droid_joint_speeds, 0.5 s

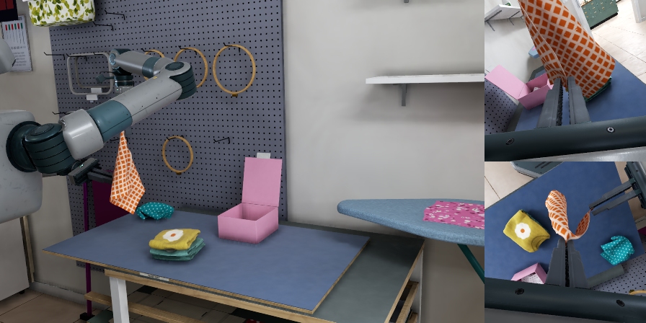R joints 112 23 -83 98 112 -101 -66, 548 -62 442, 0 1 -100, 59 81 1, 2. L joints 48 49 -60 110 131 -37 -89, 548 39 253, 4 -99 -16, -94 2 -34, 10. Torso joints 654. Base. Camera -739 -1284 657, 85 49 -20, 49 -87 -4

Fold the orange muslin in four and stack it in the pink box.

[0.00, 0.00, 0.00, 0.00, 0.00, 0.00, 0.00, 1.00, 0.00, 0.00, 0.00, 0.00, 0.00, 0.00, 0.00, 1.00, 0.000, 0.000, 0.000, 0.000]
